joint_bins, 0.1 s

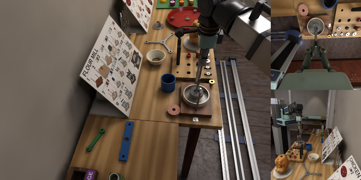R joints 22 99 77 60 0 -99 -53, 596 -224 249, 0 0 -100, 51 -86 0, 7. Torso joints 695. Camera 377 333 779, 48 -44 -76, -76 -64 -11

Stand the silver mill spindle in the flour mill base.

128 126 127 127 128 130 128 0 128
